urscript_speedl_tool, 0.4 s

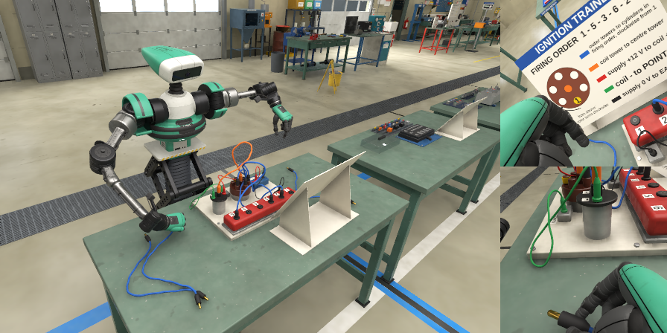R -295 882 1074, -26 77 59, 91 0 40, 3, tips 18 34 124, 16 59 126, 7 45 62, -10 43 56, -22 41 51. L 169 592 1404, -1 100 -1, -73 0 68, 16, tips 15 -25 124, 15 -68 125, 7 -44 74, -10 -41 66, -21 -39 60. Base. Camera 917, 2 48 88, 100 -4 0

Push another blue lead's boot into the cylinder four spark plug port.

speedl(in_tool([0.040, 0.019, -0.090, 0.00, 0.00, 0.00]), a=5) # right
rq_move(255) # right
set_thumb([0.000, 0.000, 0.000]) # right
set_index([0.000, 0.000, 0.000]) # right
set_middle([0.000, 0.000, 0.000]) # right
set_ring([0.000, 0.000, 0.000]) # right
set_little([0.000, 0.000, 0.000]) # right
speedl(in_tool([0.000, 0.000, 0.000, 0.00, 0.00, 0.00]), a=5) # left
rq_move(213) # left
set_thumb([0.000, 0.000, 0.000]) # left
set_index([0.000, 0.000, 0.000]) # left
set_middle([0.000, 0.000, 0.000]) # left
set_ring([0.000, 0.000, 0.000]) # left
set_little([0.000, 0.000, 0.000]) # left
set_base([0.000, 0.000, 0.000])
